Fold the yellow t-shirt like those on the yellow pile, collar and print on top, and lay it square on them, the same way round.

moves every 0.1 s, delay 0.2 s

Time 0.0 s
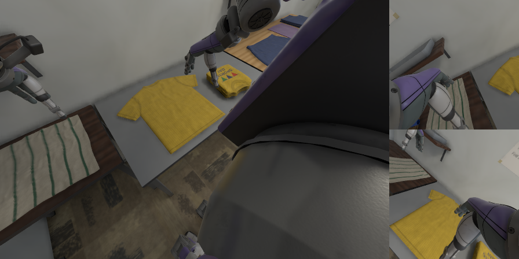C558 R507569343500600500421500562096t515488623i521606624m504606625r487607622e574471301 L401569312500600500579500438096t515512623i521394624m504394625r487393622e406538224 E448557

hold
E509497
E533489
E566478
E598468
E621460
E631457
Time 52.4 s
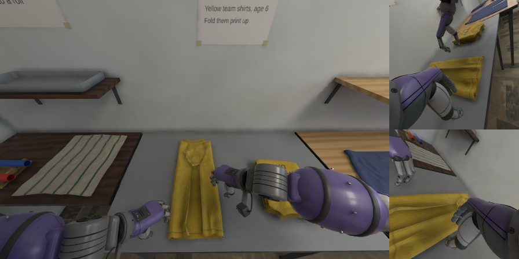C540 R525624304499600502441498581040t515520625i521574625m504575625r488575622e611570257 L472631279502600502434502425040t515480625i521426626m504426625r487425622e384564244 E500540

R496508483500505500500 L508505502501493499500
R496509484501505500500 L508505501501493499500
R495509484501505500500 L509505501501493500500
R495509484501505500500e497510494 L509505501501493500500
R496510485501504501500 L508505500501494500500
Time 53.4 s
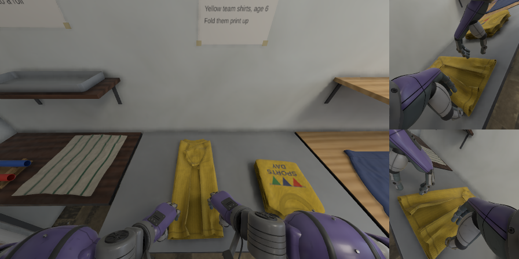C540 R521634287498600505458495591040t515520625i521574625m504575625r488575622e607583247 L482636281503600506456506411040t515480625i521426626m504426625r487425622e394581247 E500540

R497509490501504500500 L507504500500495500500
R498507492 L505503500501496500500
R498504494500502500500 L503502500
R499502497 L501501500500499500500
hold
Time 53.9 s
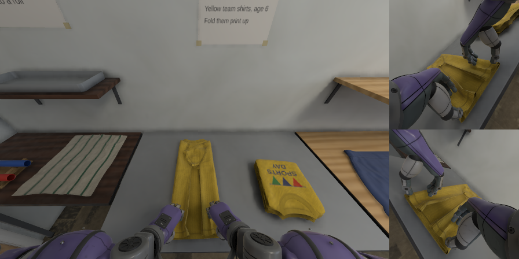C540 R519638282498600506464493593040t515520625i521574625m504575625r488575622e604587243 L485638281502600507464507407040t515480625i521426626m504426625r487425622e399586248 E500540

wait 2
R500501500 L500501500
R500503500 L500503500
R500504500 L500504500
R500505501 L500505500
R500505501 L500505500
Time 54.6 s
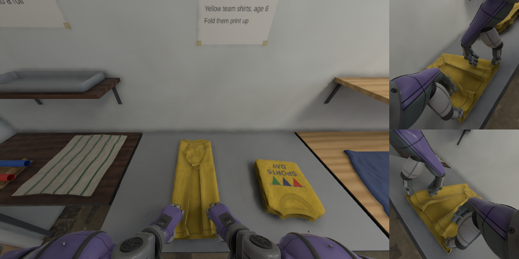C540 R519639281498600506464493593040t515520625i521574625m504575625r488575622e604588243 L485639281502600506464507407040t515480625i521426626m504426625r487425622e399586247 E500540

R500505500 L500505500
R500505500 L500505500
R500505500 L500505500
R500505500 L500505500
R500504500 L501505500
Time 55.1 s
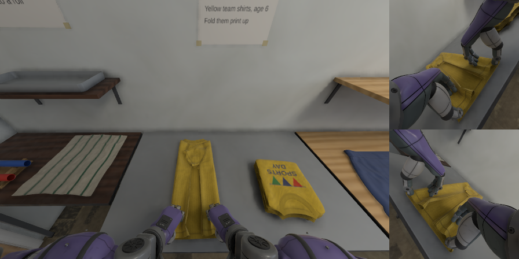C540 R519642282498600506464493593040t515520625i521574625m504575625r488575622e604588242 L485642281502600506464507407040t515480625i521426626m504426625r487425622e400587247 E500540

R500504500 L500504500
R500503500 L500503500
R500502500t500499500
Lt501501500
hold
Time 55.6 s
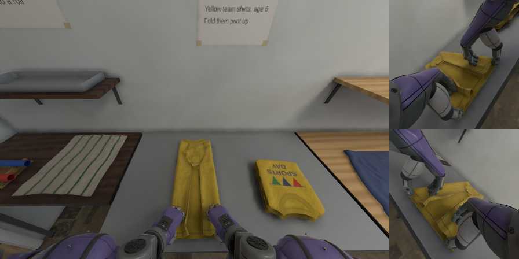C540 R519644282498600506464493593040t515519625i521574625m504575625r488575622e603589242 L485644281502600506464507407040t514480624i521426626m504426625r487425622e400588247 E500540

Rt500499500
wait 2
Lt502502500
hold
R500502501t500505500i500495500m500495500r500494500 L500503501t501496500i500506500m500505500r500506500
R499503502 L500503502
R499503504i500495500m500495500r500494500 L501503504i500506500m500505500r500506500
R499502505t501504500i500494500m500495500r500494500 L501503505t500497501i500506500m500505500r500506500
R499502505t501504500i500494500m500495500r500494500 L501503505t500497501i500506500m500505500r500506500
R499502505t501504500i500494500m500495500r500494500 L501503505t500496500i500506500m500505500r500506500
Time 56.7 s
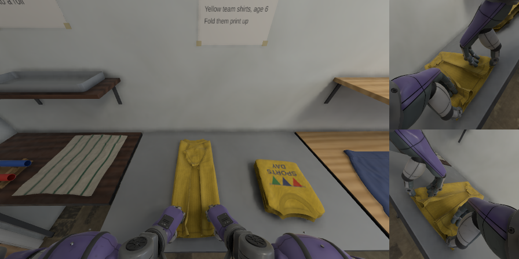C540 R518644283498600506464494593031t514523624i521568626m504569625r488568622e603589243 L486644282502600506464507407031t515478624i521433626m504432625r487432622e400588247 E500540

R499502504t501505500i500494500m500495500r500494500e499500505 L500503504t501494500i500506500m500505500r500506500
R499502504t500505500i500494500m500495500r500494500 L500503504t501494500i500506500m500505500r500506500
R499502505t500505500i500494500m500495500r500494499 L501503505t501494500i500507500m500505500r500506500
R499502505t500505500i500494500m500495500r500494499 L501503505t500494500i500507500m500505500r500506500
R499502504t500505500i500494500m500495500r500494500 L501503504t500494500i500507500m500505500r500506500
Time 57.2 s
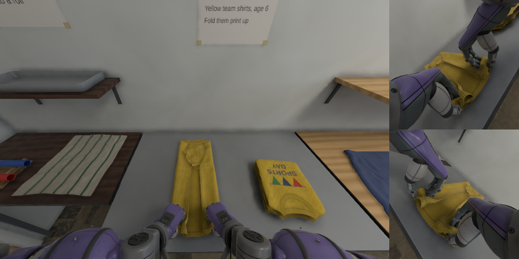C540 R517644285498600506464493593017t515529624i521559626m504561625r488558622e602589245 L486643284502600506464507407017t515473625i521442626m504439625r487441622e401588248 E500540

R499502504t500505500i500493500m500495500 L501503504t500494500i500507499m500505500r500506500
R499502504t500505500i500493499m500495500r500495500 L501503504t501493500i500508498m500505500r500506499
R500502504t500506500i500493498m500495500r500494500 L500503504t501492499m500506499r500506499
Rt500507500m500495500 Lt500497499m501506500
R500503501t500502499m500494499 Lm501506500
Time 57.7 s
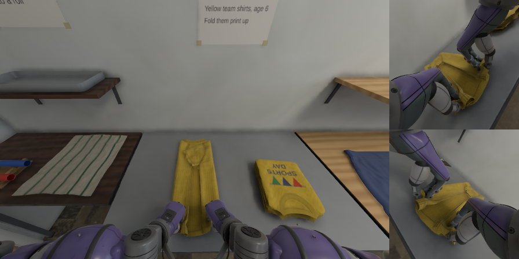C540 R517643287497600506464493593005t515532625i521551626m504554626r487550622e601589246 L487643286503600506464507407005t515468625i521450626m503446626r487451622e402588249 E500540

R500503501m500494500 Lm501507499
Rt501514496i499495498m500497498 Lt501481495i499509497m500505497
Rt503529490i499488495m501494496 Lt503466487i498516492m501508494
Rt505542481i498480490m501491493 Lt505457478i497522488m501511492
Rt505543478i497477488m501488493 Lt505459479
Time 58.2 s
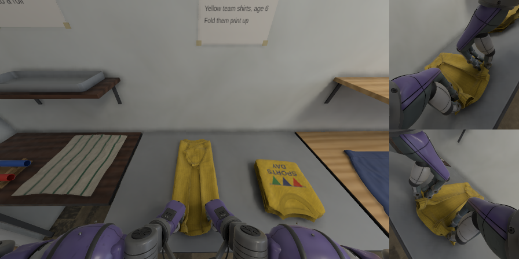C540 R517643287497600506464493593002t515534625i521550625m504551626r487547622e601589246 L487643286503600507464507407002t515466625i521450625m504449626r487453621e402588249 E500540

hold
hold
Li497525487
hold
hold
Lt505460479
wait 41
R501500500 L500500500
R501497500 L500498500
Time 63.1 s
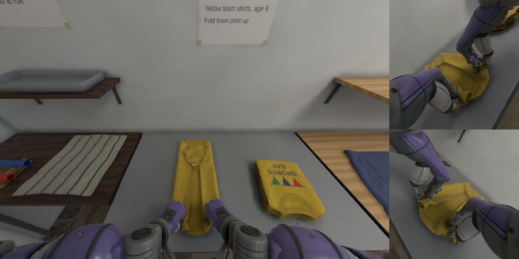C540 R517644287497600506464493593000t515536625i522551626m501552626r487547622e601589246 L487643286503600507464507407001t516465625i521449626m506449625r487453621e402588249 E500540

R501494501 L500495501
R500492501 L499491501e499495505
R500489501 L499489501
R500487502 L500488502499500500500
R500486503499500499500 L500486503
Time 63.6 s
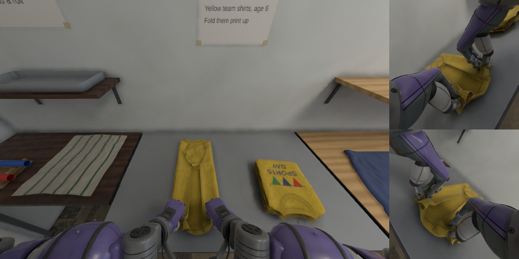C540 R517640287498600506464493593000t515537625i522552626m501552626r487547622e602589246 L487640286502600507464507407001t516465625i521449626m506449625r487453621e401587251 E500540

R500484504 L500484504
R500483505 L500482506
R500481506499500500500 L500481507499500501500
R500481508e500493514 L500481508
R499480510 L501480510
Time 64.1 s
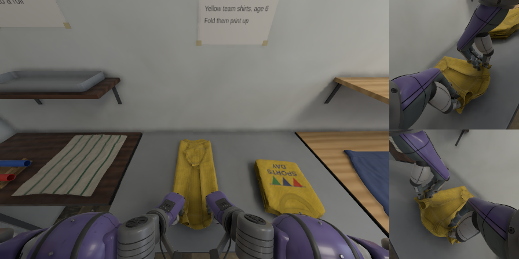C540 R517632289498600505464494593000t515537625i522552626m501552626r487547622e602587249 L487632288502600506464506407001t516465625i521449626m506449625r487453621e401585253 E500540

R500481511499500499500 L500481511499500500500
R500481512 L500481512e501489514
R500482514499499500500 L500482514499500501500
R500482515 L500482516
R500483516499500500500 L500483517
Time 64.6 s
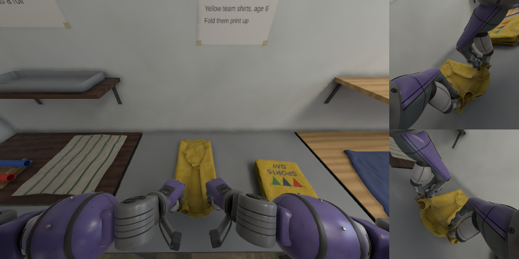C540 R517621295499600504464496593000t515537625i522552626m501552626r487547622e601584256 L487621294502600504464504407001t516465625i521449626m506449625r487453621e402581260 E500540

R500483517 L500483517499500500500
R500484518 L500484518
R500486519499500499500 L500486519
R500486520 L500486520
R500487521 L499487521499501500500
